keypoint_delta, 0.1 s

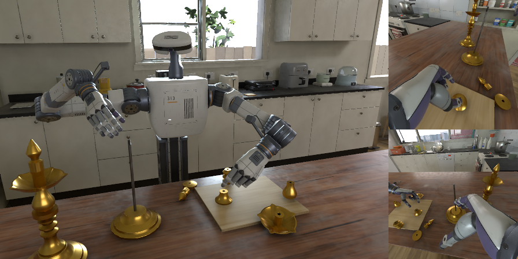R -248 236 862, 63 77 8, 13 0 -99, 96, tips 15 -12 123, 21 106 124, 4 106 125, -13 107 122, -28 104 102. L 103 407 794, -54 78 31, 49 0 87, 28, tips 15 -17 125, 15 -76 125, 7 -44 74, -10 -40 66, -22 -39 59. Base. Camera 505, 0 29 96, 100 2 0

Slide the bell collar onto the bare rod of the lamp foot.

R500500500t500500500 L510514496513500511502500507t500500500i500499500m500500500r500500500l500500500
